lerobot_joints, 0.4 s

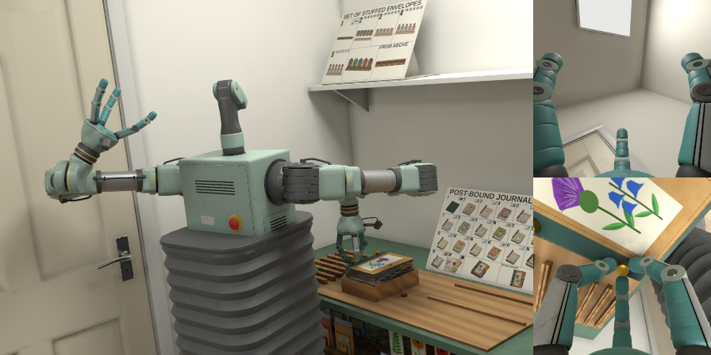R joints 81 32 -98 119 -133 99 72, 401 -113 114, 0 0 -100, -97 25 0, 18, tips 0 -17 146, 15 9 146, -15 9 147. L joints 82 142 83 105 -82 86 -95, -262 79 720, 53 -39 75, 43 -64 -64, 142, tips 0 82 147, 71 -41 147, -71 -41 147. Torso joints 442. Base. Camera -1237 -1199 756, 74 64 -17, 64 -76 -11
{"right_j1.pos": 81.2, "right_j2.pos": 32.3, "right_j3.pos": -98.1, "right_j4.pos": 118.7, "right_j5.pos": -133.1, "right_j6.pos": 99.1, "right_j7.pos": 72.1, "right_grip.pos": 13, "right_thumb_x.pos": 0.0, "right_thumb_y.pos": -16.6, "right_thumb_z.pos": 146.5, "right_index_x.pos": 14.8, "right_index_y.pos": 8.7, "right_index_z.pos": 146.4, "right_middle_x.pos": -14.8, "right_middle_y.pos": 8.6, "right_middle_z.pos": 146.8, "left_j1.pos": 82.2, "left_j2.pos": 142.4, "left_j3.pos": 82.9, "left_j4.pos": 105.5, "left_j5.pos": -82.3, "left_j6.pos": 86.2, "left_j7.pos": -94.8, "left_grip.pos": 100, "left_thumb_x.pos": 0.0, "left_thumb_y.pos": 82.0, "left_thumb_z.pos": 146.6, "left_index_x.pos": 71.1, "left_index_y.pos": -41.1, "left_index_z.pos": 146.5, "left_middle_x.pos": -71.1, "left_middle_y.pos": -41.1, "left_middle_z.pos": 146.5, "t1.pos": 442.3, "forward.pos": 0.0, "left.pos": 0.0, "turn_left.pos": 0.0}

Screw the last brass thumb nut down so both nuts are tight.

{"right_j1.pos": 79.8, "right_j2.pos": 32.5, "right_j3.pos": -96.7, "right_j4.pos": 118.6, "right_j5.pos": -134.3, "right_j6.pos": 100.4, "right_j7.pos": 78.8, "right_grip.pos": 0, "right_thumb_x.pos": 0.0, "right_thumb_y.pos": -10.3, "right_thumb_z.pos": 143.9, "right_index_x.pos": 7.4, "right_index_y.pos": 4.2, "right_index_z.pos": 142.7, "right_middle_x.pos": -6.6, "right_middle_y.pos": 3.7, "right_middle_z.pos": 143.2, "left_j1.pos": 82.2, "left_j2.pos": 142.4, "left_j3.pos": 83.0, "left_j4.pos": 105.5, "left_j5.pos": -82.3, "left_j6.pos": 86.2, "left_j7.pos": -94.7, "left_grip.pos": 100, "left_thumb_x.pos": 0.0, "left_thumb_y.pos": 82.0, "left_thumb_z.pos": 146.6, "left_index_x.pos": 71.1, "left_index_y.pos": -41.1, "left_index_z.pos": 146.5, "left_middle_x.pos": -71.1, "left_middle_y.pos": -41.1, "left_middle_z.pos": 146.5, "t1.pos": 442.3, "forward.pos": 0.0, "left.pos": 0.0, "turn_left.pos": 0.0}
